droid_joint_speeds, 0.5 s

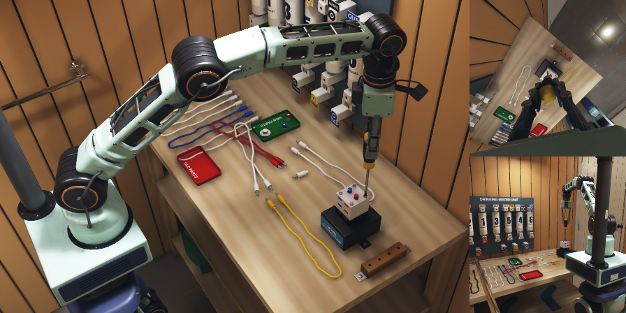R joints 24 45 9 53 -6 83 -159, 619 -219 1160, 0 -1 -100, -62 -79 0, 28. Torso joints 444. Base. Camera -28 -877 2037, 30 64 -70, 86 -50 -9

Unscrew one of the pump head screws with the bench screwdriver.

[-0.12, -0.02, -0.28, -0.01, 0.21, 0.01, 1.54, 1.00, 0.000, 0.000, 0.000, 0.000]
